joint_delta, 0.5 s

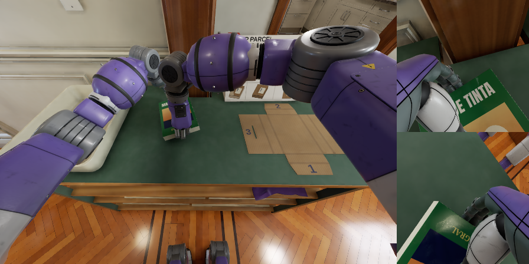R joints 120 10 -103 81 -81 76 57, 525 43 86, 52 17 -84, -83 -13 -54, 81, tips 15 -1 124, 21 94 125, 4 94 125, -12 95 122. L joints 91 17 -47 62 48 -80 43, 661 80 81, -26 -30 -92, -95 -11 30, 81, tips 15 2 125, 20 -94 125, 4 -94 125, -13 -95 122. Torso joints 402. Base. Camera 171 -3 474, 61 -3 -79, -5 -100 0

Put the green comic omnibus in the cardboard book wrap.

R502502501500496496501485t500500500i500494501m499493500r500500500 L499499500504502496502485t500500500i501507501m500507499r500500500 B502479496
